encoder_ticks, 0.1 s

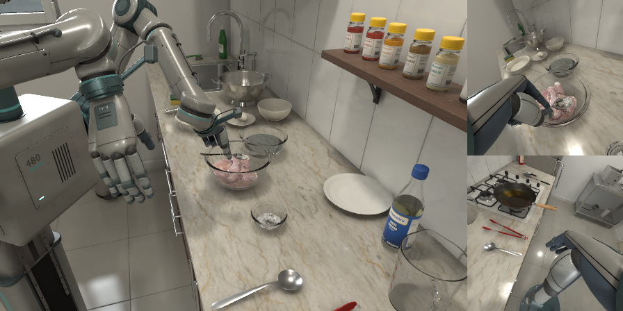R joints 150 33 74 110 76 121 -81, 414 -45 1228, 14 36 -92, 42 -87 -27, 93, tips 15 -10 122, 21 103 119, 4 105 123, -13 105 119, -28 101 98. L joints 165 31 18 125 77 102 -42, 433 304 1060, 30 10 -95, 40 -92 3, 0, tips 16 -42 123, 17 -57 121, 7 -34 71, -8 -29 64, -17 -31 57. Torso joints 818. Camera 713 -445 1545, -28 80 -52, 94 33 0
3759,2420,2890,3304,2910,3428,1126,93,15,-10,122,21,103,119,4,105,123,-13,105,119,-28,101,98,3926,2401,2258,3476,2922,3205,1565,0,16,-42,123,17,-57,121,7,-34,71,-8,-29,64,-17,-31,57,818

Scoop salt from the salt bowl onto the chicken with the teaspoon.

3759,2420,2889,3303,2909,3428,1125,93,15,-10,122,21,103,119,4,105,123,-13,105,119,-28,101,98,3954,2388,2201,3438,2962,3268,1423,0,17,-54,119,17,-50,119,7,-33,70,-8,-29,62,-17,-31,57,818
